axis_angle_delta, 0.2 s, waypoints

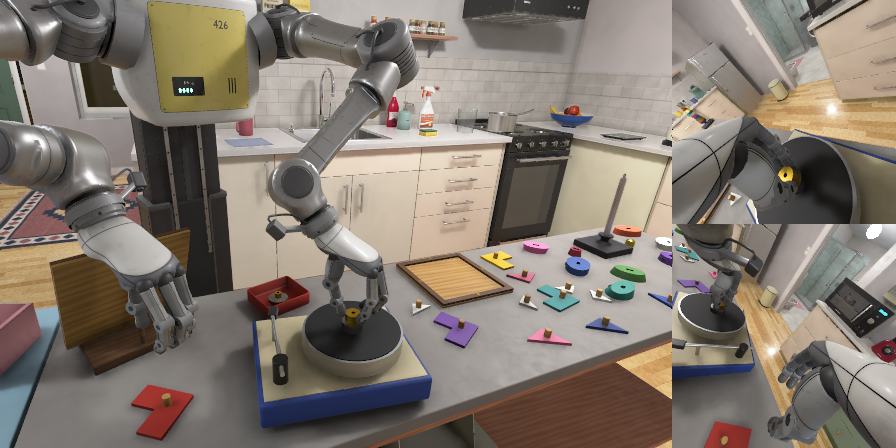R 580 -300 182, 0 0 -100, 94 34 0, 49, tips 13 18 134, 25 83 135, 7 83 135, -11 84 131. L 652 -19 123, 1 1 -100, -84 -55 -1, 19, tips 16 -32 134, 25 -66 135, 6 -69 135, -11 -63 131. Camera 1049 -419 504, -69 62 -37, 66 75 3

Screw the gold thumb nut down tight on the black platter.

right position: 0.0 0.0 0.0; gripper: 4.9; thumb: 0.0 -0.1 0.0; index: 0.0 0.0 0.0; middle: 0.0 0.0 0.0
left position: 0.2 0.1 0.0; rotation: -0.02 0.01 -1.00 26.2; gripper: 0.4; thumb: 0.1 -1.8 -0.5; index: -0.1 1.0 -0.3; middle: 0.0 0.5 -0.2; ring: 0.0 -0.1 0.0
